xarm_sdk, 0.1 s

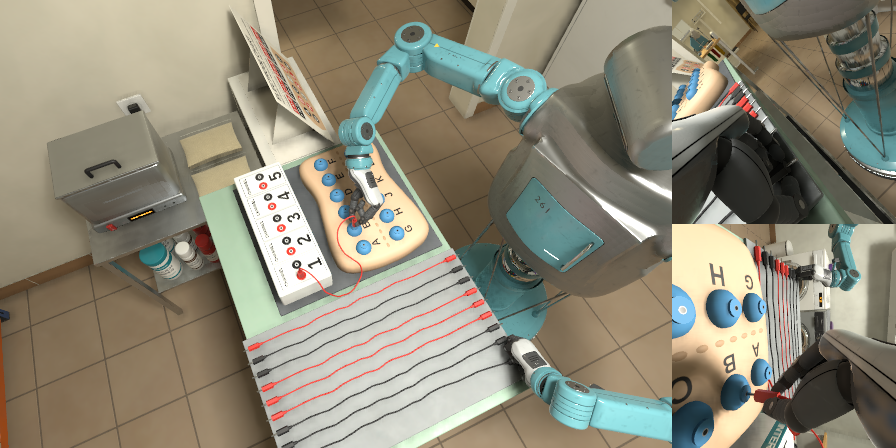R 478 -299 968, 61 11 -79, -17 99 1, 0, tips 18 36 124, 18 57 126, 7 45 63. L 347 190 853, 0 1 -100, 28 96 1, 11, tips 17 -28 106, 18 -65 107, 7 -44 73. Base. Camera 757 87 1896, -22 -39 -89, -83 56 -3
right.set_servo_cartesian([478.0, -298.6, 967.7, 179.3, 38.2, -170.6])
right.set_gripper_position(0)
right.move_thumb(17.5, 35.7, 123.6)
right.move_index(17.7, 56.5, 125.7)
right.move_middle(6.5, 44.8, 63.0)
left.set_servo_cartesian([346.9, 190.2, 853.4, 179.6, 0.1, 163.5])
left.set_gripper_position(100)
left.move_thumb(17.1, -28.2, 106.1)
left.move_index(17.6, -65.0, 107.1)
left.move_middle(6.5, -43.8, 73.3)
base.move(0.0, 0.0, 0.0)

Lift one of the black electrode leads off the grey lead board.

right.set_servo_cartesian([477.9, -298.8, 965.5, 179.4, 38.2, -170.6])
right.move_thumb(19.2, 55.6, 115.6)
right.move_index(20.0, 35.5, 116.3)
right.move_middle(6.5, 44.3, 63.2)
left.set_servo_cartesian([346.9, 189.9, 852.7, 179.6, 0.1, 163.5])
left.set_gripper_position(114)
left.move_thumb(17.1, -27.2, 107.0)
left.move_index(16.8, -67.3, 108.2)
left.move_middle(6.5, -43.9, 73.8)
base.move(0.0, -0.1, 0.0)
